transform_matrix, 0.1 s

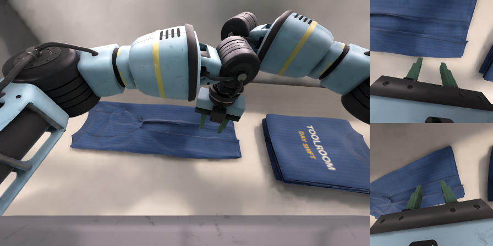R 599 -121 954, 2 7 -100, -24 -97 -8, 45. L 448 -79 954, 2 7 -100, -24 -97 -7, 45. Base. Head 0 52. Camera 190 1 1303, 62 0 -79, 0 -100 0
right matrix: 0.969 -0.245 0.023 0.599 -0.246 -0.967 0.072 -0.121 0.004 -0.075 -0.997 0.954; gripper: 0.045
left matrix: 0.971 -0.237 0.019 0.448 -0.238 -0.969 0.066 -0.079 0.003 -0.069 -0.998 0.954; gripper: 0.045
base: 0.000 0.000 0.000
head: 0.000 0.908

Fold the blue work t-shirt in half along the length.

right matrix: 0.969 -0.245 0.023 0.598 -0.246 -0.967 0.073 -0.121 0.005 -0.076 -0.997 0.954
left matrix: 0.971 -0.237 0.019 0.447 -0.238 -0.969 0.067 -0.080 0.003 -0.070 -0.998 0.954
base: -0.005 -0.034 0.034
head: -0.001 0.908
